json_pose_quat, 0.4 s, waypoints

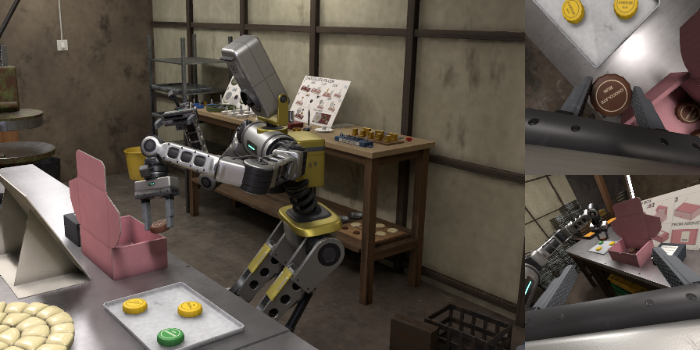R 338 -231 314, 39 92 -7, 90 -40 -16, 110. L 480 401 157, 3 41 -91, 78 -58 -24, 57. Base. Camera 674 1996 703, -28 -93 -25, -96 29 0
{"right": {"position": [0.338, -0.231, 0.314], "rotation": [0.420, -0.640, -0.354, -0.538], "gripper": 0.110}, "left": {"position": [0.480, 0.401, 0.157], "rotation": [0.183, -0.883, -0.420, -0.104], "gripper": 0.057}, "base": [0.000, 0.000, 0.000]}

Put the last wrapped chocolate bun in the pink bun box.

{"left": {"position": [0.549, 0.258, 0.124], "rotation": [0.032, -0.956, -0.269, -0.115], "gripper": 0.054}}
